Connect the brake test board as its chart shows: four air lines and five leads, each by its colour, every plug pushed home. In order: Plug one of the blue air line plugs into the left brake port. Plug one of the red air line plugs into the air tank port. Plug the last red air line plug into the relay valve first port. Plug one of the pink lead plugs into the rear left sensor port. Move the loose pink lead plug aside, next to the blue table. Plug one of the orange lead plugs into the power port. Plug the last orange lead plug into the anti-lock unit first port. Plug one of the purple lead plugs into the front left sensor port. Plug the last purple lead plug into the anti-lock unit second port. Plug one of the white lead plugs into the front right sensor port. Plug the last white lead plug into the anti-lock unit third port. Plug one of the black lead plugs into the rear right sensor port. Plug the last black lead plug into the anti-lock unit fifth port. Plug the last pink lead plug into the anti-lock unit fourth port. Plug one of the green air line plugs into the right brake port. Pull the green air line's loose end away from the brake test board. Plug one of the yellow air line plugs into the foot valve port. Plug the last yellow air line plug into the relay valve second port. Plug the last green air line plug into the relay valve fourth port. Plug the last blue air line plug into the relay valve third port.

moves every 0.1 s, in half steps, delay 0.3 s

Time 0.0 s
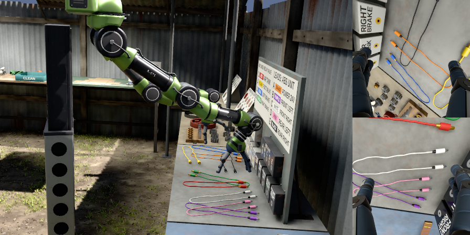C513 R573652654500600500597500525126t500425646i512574647m488574647e511566637 L565645764546588512415548478126t500575645i512426647m488426647e470583739

R494496499 L498498499
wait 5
L496498500
hold
hold
hold
hold
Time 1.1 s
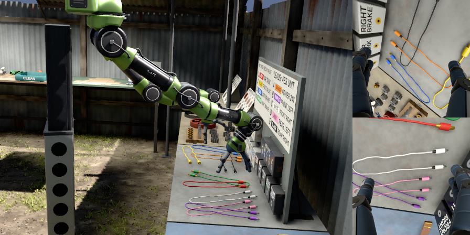C513 R573652654500600500597500525126t500425646i512574647m488574647e512566637 L565646764546588512415548478126t500575645i512426647m488426647e470583739

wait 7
R493502496501498498500t500501500i500499500m500499500 L493498500501502498500t500499500i500501500m500501500
R487524490503484492500t500509500i500491500m500491500 L472498506506510487500t500491500i500509500m500509500
R475548480503466483500t500512500i500488500m500488500 L446500511512520477500t500488500i500512500m500512500
R452564468503450476500t500511500i500489500m500489500 L417500519517530473500t500489500i500511500m500511500
R428564457502442473500t500510499i500490499m500490499 L401498523520536475500t500489500i500511500m500511500
R407560449501440472500t500511500i500489500m500489500 L386498528524540480500t500489500i500511500m500511500
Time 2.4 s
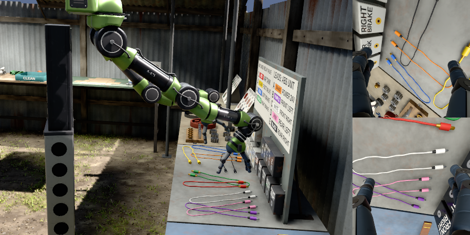C513 R573654654501600500596499527126t500428646i512571647m488571647e510568637 L564646764548587512415549480126t500573646i512429647m488429647e468585739

R387550439498436473500t500511500i500489500m500489500 L373500530530546486500t500489500i500511500m500511500
R370538433495436474500t500512500i500488500m500488500 L361500534535550493500t500489500i500511500m500511500
R357522428493436477500t500511497i500489496m500489496 L355500537537552502500t500489497i500511496m500511496
R351508429490438478500t500511492i500489491m500489491 L352498538537550509500t500489493i500511492m500511492
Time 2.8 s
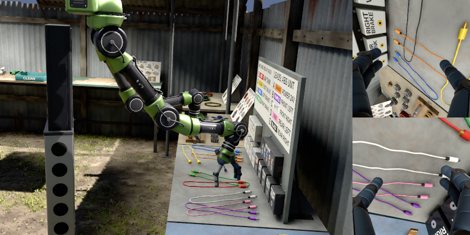C513 R564665648514599505582486556096t500443646i512556647m488556647e488591631 L550645768563577510422563502097t500558646i512444647m488444647e446599736

R351494429488440481500t500513486i500487485m500487485 L352498538537550513500t500488487i500513486m500513486
R350480431487442483500t500512487i500488488m500488488 L353498536537548520500t500488486i500512487m500512487
R353466433485444486500t500511491i500489492m500489492 L353500536535548527500t500489490i500511491m500511491
R357454435484444488500t500510496i500490497m500490497 L356500535537546532500t500489495i500510496m500510496
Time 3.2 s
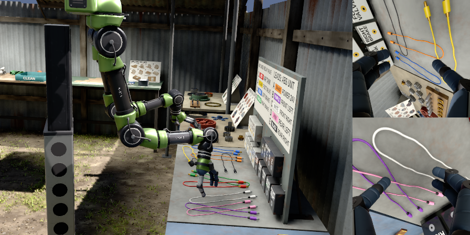C513 R541670636526596510553478582067t500457643i512541643m488541643e453606621 L526645775566575505429560537068t500543643i512458643m488458643e423606730

R363442436481444488500t500509499i500494499m500494499 L356500535533546537500t500490498i500506499m500506499
R368430439481446488500i500495500m500495500 L357498536532544543500t500495500i500505500m500505500
R375420444479446489500t500501500i500499500m500499500 L360498536530542547500t500495500i500505500m500505500
R390418450479452492500t500507496i500494498m500494498 L374498532525536546500t500496498i500503499m500503499
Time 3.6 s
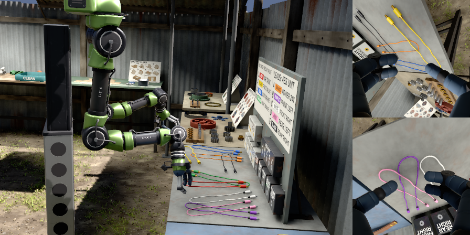C513 R516666625531595512520482596038t500471630i512527631m488527631e419606612 L501645781557582504438540567039t500529630i512473631m488473631e407607723

R414426461481460493500t500502499i500499500m500499500 L397500526520530540500t500499500i500501500m500501500
R441442473486472496500t500507497i500496498m500496498 L427500519514520530500t500496498i500503499m500503499
R469468485492484497500t500499501i500500501m500500501 L460500511507512519500t500500501i500501501m500501501
Rt500498502 Lt500497500i500502500m500502500
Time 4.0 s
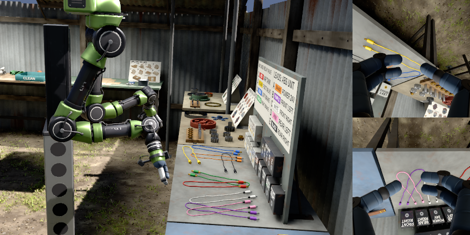C513 R494653615533594510487493599028t500477629i512522630m488522630e390595604 L476645787536593508451512586026t500522629i512479630m488479630e398607715

R498498499t500497502 L497500501t500501502i500500501m500500501
Lt500501501
hold
hold
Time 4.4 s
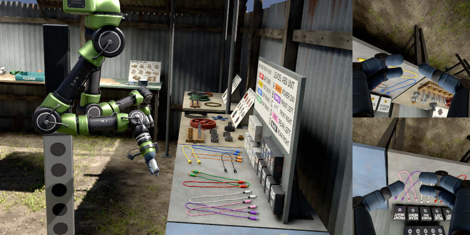C513 R486645612533594509475500597023t500480628i512520630m488520630e380588602 L466645790524597511459500591023t500520629i512480630m488480630e396606713

R498492499e501494498 L498492499e500492500
R500480500e501480498 L500480500e500480500
R500470500e501470498 L500470500e500470500
R500472500e500470500 L500472500e500470500
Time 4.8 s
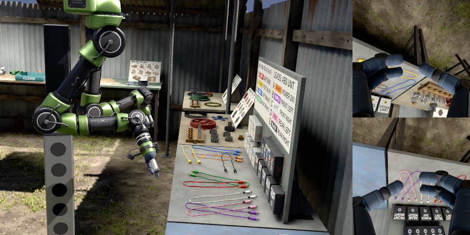C513 R486645612533594509475500597024t500479629i512520631m488520631e380588602 L467645790523597511459500591024t500521630i512480631m488480631e396606713

hold
hold
hold
hold
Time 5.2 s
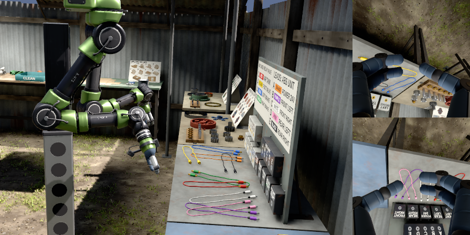C513 R486641612533594509475500597024t500479629i512520631m488520631e380584602 L467641790524597511459500591024t500521630i512480631m488480631e396602713

L500498500 B502502502
B507506506
B513513511
B519519516
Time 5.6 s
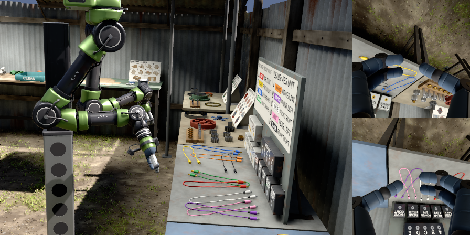C513 R486641612533594509475500597024t500479629i512520631m488520631e380583602 L466641790523597511459500591024t500521630i512480631m488480631e396601713

B525525521
B530530526
B535535530
B539540533
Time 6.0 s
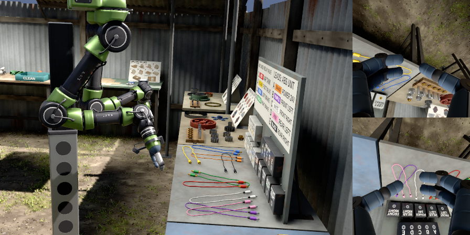C513 R492641621533594510471499596024t500479629i512520631m488520631e386583607 L466640799523597512455500589024t500521630i512480631m488480631e398601719

B542543536
B545546539
B547549542
B548551543
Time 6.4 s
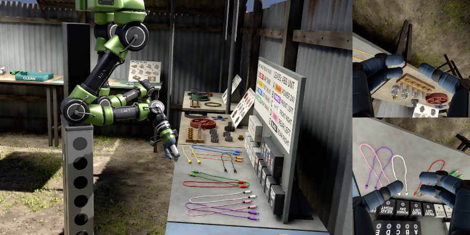C513 R507641650532594513462500593024t500479629i512520631m488520631e401583624 L464640824522597514447500585024t500521630i512480631m488480631e404601736

B549551543
B549551543
B549550542
B547548541
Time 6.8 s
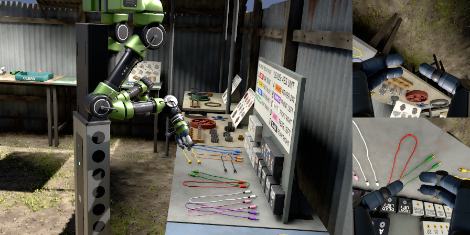C513 R522641689530594517451500587024t500479629i512520631m488520631e419583649 L458641857520597516437500578024t500521630i512480631m488480631e409601761

B545546539
B542543537
R498498496 B538539533
B534534529
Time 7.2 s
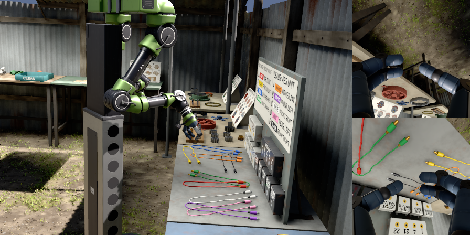C513 R532641730527594520441500580024t500479629i512520631m488520631e436583678 L448641889518597518428500569024t500521630i512480631m488480631e411601787

B529530525
B524524521
B518518516
B513512511
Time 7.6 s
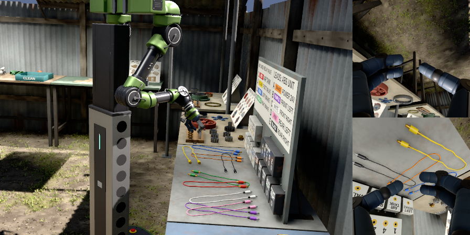C513 R536641763525594523433500574024t500479629i512520631m488520631e446583702 L437641912516597520422500562024t500521630i512480631m488480631e410601809

B507507506
hold
hold
hold
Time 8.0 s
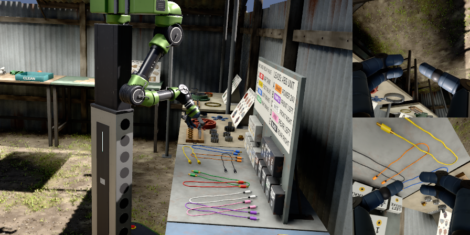C513 R537641777524594524430500571024t500479629i512520631m488520631e449583715 L431641922515597521419500558024t500521630i512480631m488480631e408601819

hold
hold
hold
hold
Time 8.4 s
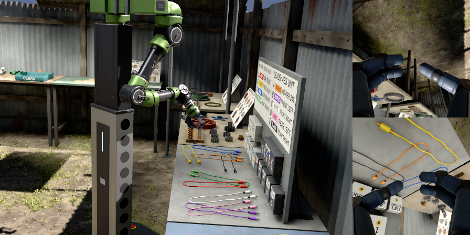C513 R537641776524594524430500571024t500479629i512520631m488520631e450583715 L431641921515597521419500558024t500521630i512480631m488480631e408601820

hold
hold
R503502499500502500500
R524510508499512502500
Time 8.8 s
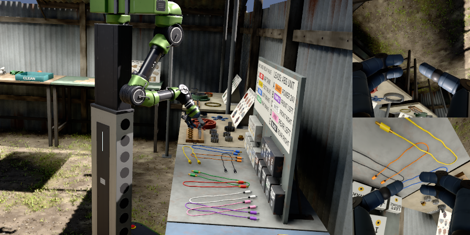C513 R537641777524594524430500571024t500479629i512520631m488520631e450583715 L431641922515597521419500558024t500521630i512480631m488480631e408601820

R548522521498524503500
R584538536497540505500
R608548546495554508500
R625556552494562510500
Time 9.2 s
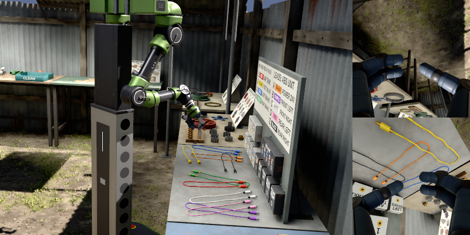C513 R539642777525594523433500574024t500479629i512520631m488520631e451584716 L431641921515597521419500558024t500521630i512480631m488480631e408601820

R633558554494566510500
R636558554495566511500
R634558553495568511500
R633560552498568511500
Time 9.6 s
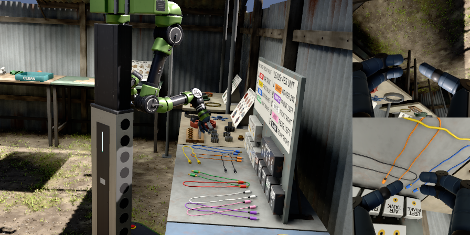C513 R557650785526596513458499591024t500479629i512520631m488520631e466597735 L431641922515597521419500558024t500521630i512480631m488480631e408601820

R631562551500566512500
R625566549501564510500
R614568545501560510500
R584566531502546508500
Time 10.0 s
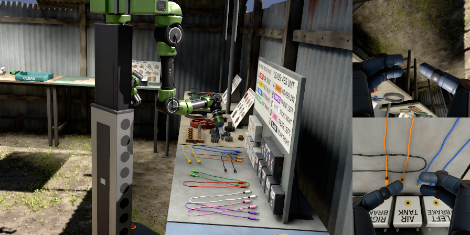C513 R580661794522598501497500600024t500479629i512520631m488520631e494603758 L431641922515597521419500558024t500521630i512480631m488480631e408601820

R552560518501528506500
R522542506501514503500
hold
R498506499
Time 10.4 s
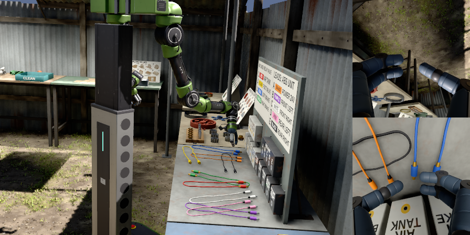C513 R599673801516599495530500596024t500479629i512520631m488520631e522595775 L431641922515597521419500558024t500521630i512480631m488480631e408601820

hold
hold
hold
R498518499
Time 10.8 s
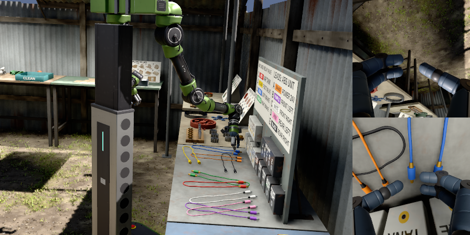C513 R601677801515599495534500594024t500479629i512520631m488520631e529592779 L431641922515597521419500558024t500521630i512480631m488480631e408601819

R497538498
R496554500
R496554500
R496538500501500498500
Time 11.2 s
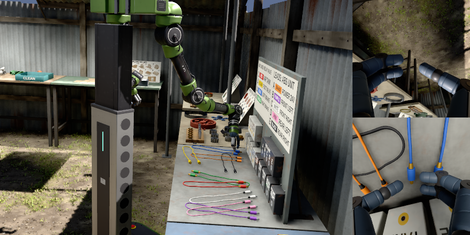C513 R601679801515599495533500594024t500479629i512520631m488520631e529592779 L431641922515597521419500558024t500521630i512480631m488480631e408601820

hold
hold
hold
Rt500500501i500500501
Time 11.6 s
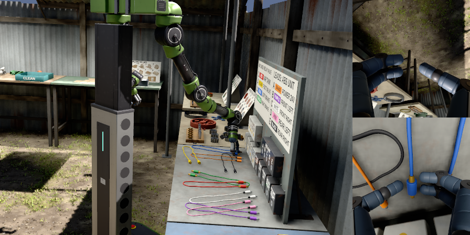C513 R600687802515599495533500594024t500479629i512520630m488520631e534589782 L431641922515597521419500558024t500521630i512480631m488480631e408601820

hold
Rt500504501i500496501m500495500
hold
Rt500504501i500495501m500495500
Rt500504500i500495500m500495500
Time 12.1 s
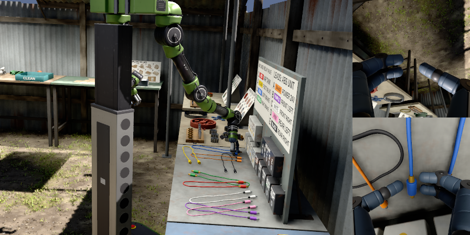C513 R600687802516599495533500594024t500479629i512520630m488520631e534588782 L431641922515597521419500558024t500521630i512480631m488480631e408601820

Rt500504500i500495500m500495500
Rt500504501i500495501m500495500
Rt500499501i500496501m500500499
Rt500503498i500498499m500497498
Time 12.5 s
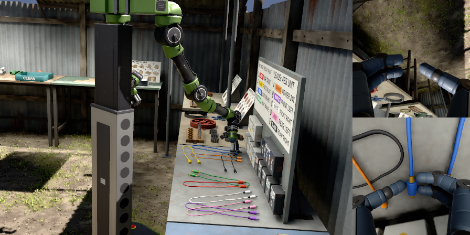C513 R600686802515599495533500594014t500484629i512515630m488515631e534589782 L431641922515597521419500558024t500521630i512480631m488480631e408601820

Rt500510493i500494496m500491495
Rt500517488i500489493m500486492
R498490499t500518487i500487492m500485491
R500466500t500516489
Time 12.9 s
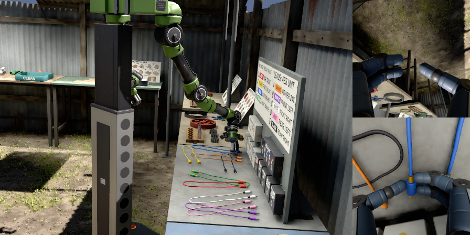C513 R600686802516599495533499594011t500485629i512511630m488513631e534588782 L431641922515597521419500558024t500521630i512480631m488480631e408601820

R497442512500490500500t500514491i500489494m500486492
R489426533501472503500t500511494i500491496m500489494
R489432556500452504500
R500452573500440504500t500513492i500489494m500487493
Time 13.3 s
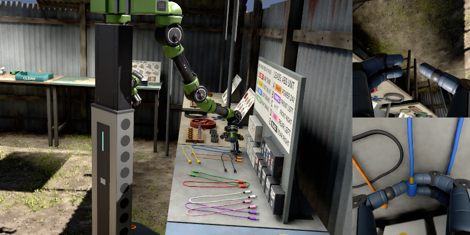C513 R600685802515599495533500594007t500488626i512511629m488512630e532589781 L431641922515597521419500558024t500521630i512480631m488480631e408601820

R517476567499448502500t500513492
R535494543499466502500t500511494i500491495m500489494
R536500518
R524502503
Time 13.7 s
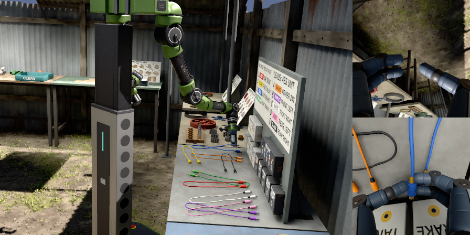C513 R600674810514599499511500599007t500487627i512511630m488512630e526592781 L431641922515597521419500558024t500521630i512480631m488480631e408601819

hold
hold
hold
hold
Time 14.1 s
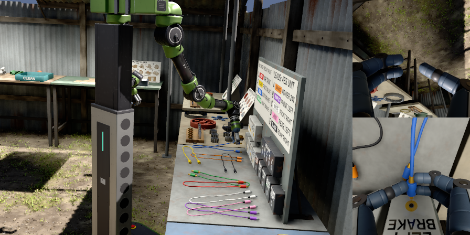C513 R605674816513599500496501600007t500487627i512511630m488513630e531589785 L431641922515597521419500558024t500521630i512480631m488480631e408601820

hold
hold
R510498499502498501500
R517498499
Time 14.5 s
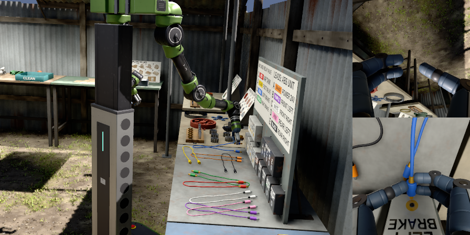C513 R605674815513599500496500600007t500487627i512511630m488513630e531589785 L431641922515597521419500558024t500521630i512480631m488480631e408601819

R523498498
R521498497500498500500
R520498498
R520498498
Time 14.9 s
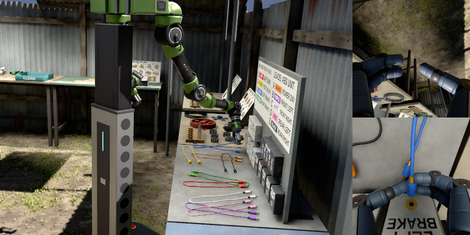C513 R607674815513599501496500600007t500487627i512511630m488513630e533588786 L431641922515597521419500558024t500521630i512480631m488480631e408601819

R517498499
R518496497
R521496497501500498500t500512493i500490495m500488494
R530496497t500513492i500489494m500487493
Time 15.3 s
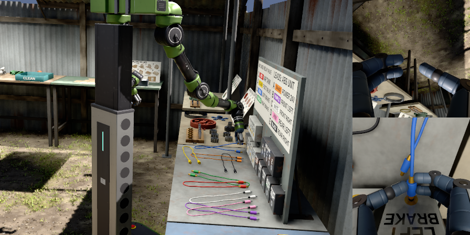C513 R610674815513599501495500600007t500487627i512511630m488513630e537585787 L431641922515597521419500558024t500521630i512480631m488480631e408601819

R527498498t500515490i500487493m500485492
R530496497i500487492m500485491
R527492498t500515490
hold
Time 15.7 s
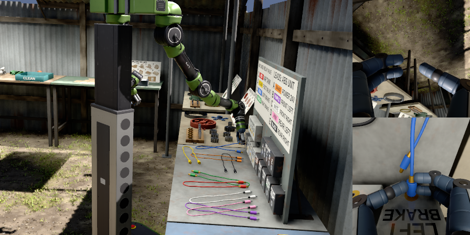C513 R613674815513599501495500600007t500488627i512512630m488513630e540582789 L431641922515597521419500558024t500521630i512480631m488480631e408601819

R520496498
R519500500
R514500500
R507498500
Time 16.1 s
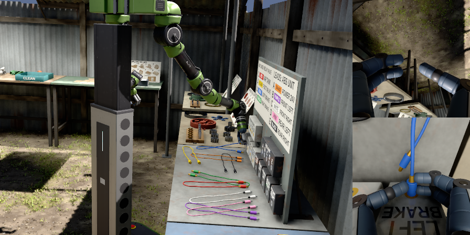C513 R614674815513599501495500600007t500488626i512512630m488513630e542580790 L430641922515597521419500558024t500521630i512480631m488480631e408601820

R503498499
R498498499
R498498499
R498498499
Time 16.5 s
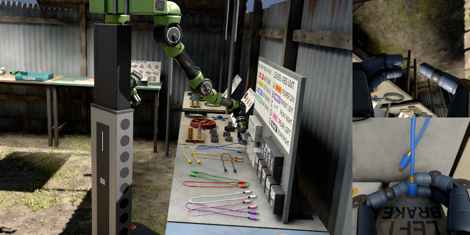C513 R614674815514599501495500600007t500488626i512512629m488513630e542581789 L430641922515597521419500558024t500521630i512480631m488480631e408601820

hold
hold
hold
Ri500487493
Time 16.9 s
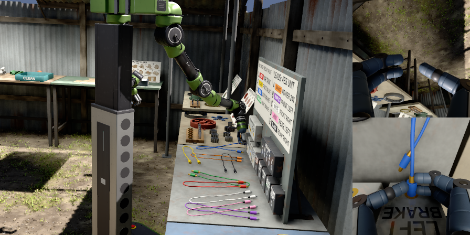C513 R614674815514599501495500600007t500488626i512511629m488513630e540582788 L431641922515597521419500558024t500521630i512480631m488480631e409601820

Rt500510494i500492495m500490494
Rt500499500i500501499m500500498
Rt500492503i500508501m500506500
Rt500491504i500509501m500507500
Rt500491504m500507501
Rt500496502i500503501m500503501
Rt500499500m500501500
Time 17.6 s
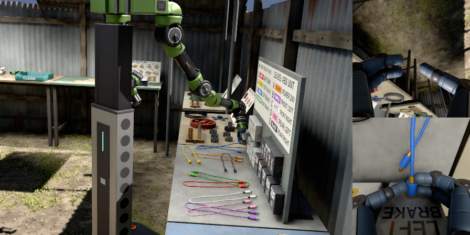C513 R614674815514599501495500600011t500486626i512514629m488515630e540582788 L431641922515597521419500558024t500521630i512480631m488480631e408601819

R495496497
R479482492
R460468480
R447462441500498500500
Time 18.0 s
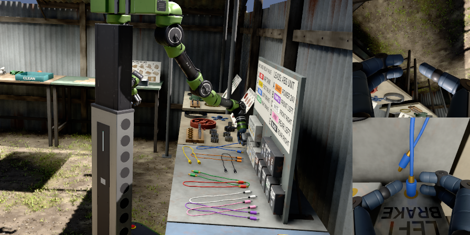C513 R614674815513599501495500600025t500478630i512520631m488520631e540582788 L431641922515597521419500558024t500521630i512480631m488480631e408601819

R445466400
R449476365500496500500
R459486350500496500500
R468494343498496499500
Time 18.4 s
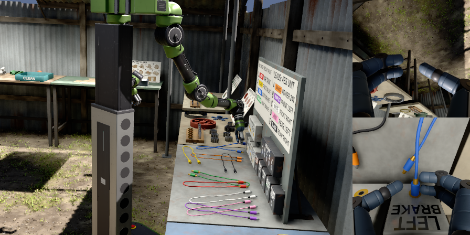C513 R609670812513599501495500600024t500479630i512520631m488520630e532589783 L431641922515597521419500558024t500521630i512480631m488480631e408601819

R473498342498496499500
R476500342498496499500
R476502342499496497500
R476502342499496497500
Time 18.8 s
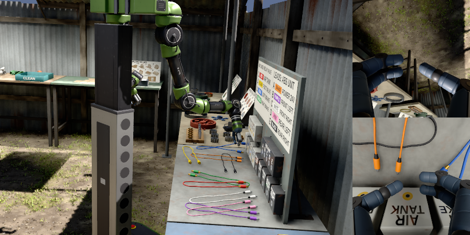C513 R602667788513599502492499600024t500479630i512520631m488520630e516599768 L431641922515597521419500558024t500521630i512480631m488480631e408601819

R476502342499496497500
R476502342498496499500
R478502343498496499500
R477504344498494499500
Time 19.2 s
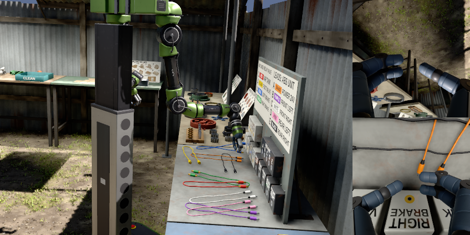C513 R598668761514599502490499599024t500479630i512520631m488520630e504602759 L431641922515597521419500558024t500521630i512480631m488480631e408601820

R479504344
R478506343498496499500
R478508343498496499500
R477514347497496498500
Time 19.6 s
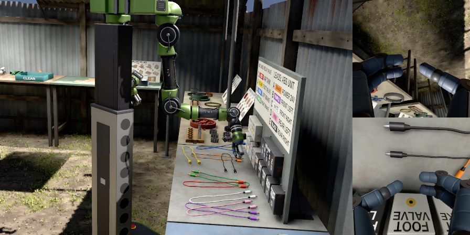C513 R594668734514599503487499599024t500479630i512520631m488520630e498602756 L431641922515597521419500558024t500521630i512480631m488480631e408601820

R481522356497496498500
R484534389
R489542427
R493532465
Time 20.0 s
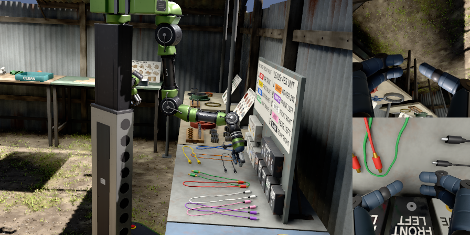C513 R590670708515599503484499599024t500479630i512520631m488520630e499602753 L431641922515597521419500558024t500521630i512480631m488480631e408601820

R497518486
hold
hold
hold
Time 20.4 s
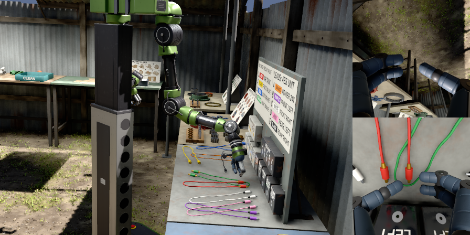C513 R588676693515599503483500598024t500479630i512520631m488520630e503602750 L431641921515597521419500558024t500521630i512480631m488480631e408601820

hold
hold
R502518501501504498500
R506538501501506498500
R507554500501506498500
